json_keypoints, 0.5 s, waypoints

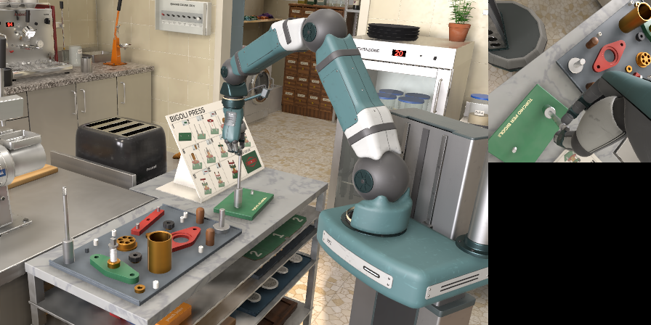R 93 -535 211, -48 -36 -80, 64 48 -60, 3, tips 14 33 124, 16 59 125, 7 44 68. Base. Camera 808 715 670, -48 -82 -33, -87 49 6
{"arm": {"points": [151.1, -492.4, 307.2, 85.7, -540.5, 218.0, 100.5, -529.5, 204.3], "thumb": [13.5, 33.3, 123.8], "index": [15.8, 58.9, 124.6], "middle": [6.6, 43.7, 68.2]}, "base": [0.0, 0.0, 0.000]}

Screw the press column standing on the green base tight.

{"arm": {"points": [156.1, -575.3, 306.8, 86.6, -535.2, 217.1, 100.5, -543.1, 205.0], "thumb": [17.6, 46.3, 119.8], "index": [17.4, 47.5, 120.5], "middle": [6.6, 43.7, 64.9]}}
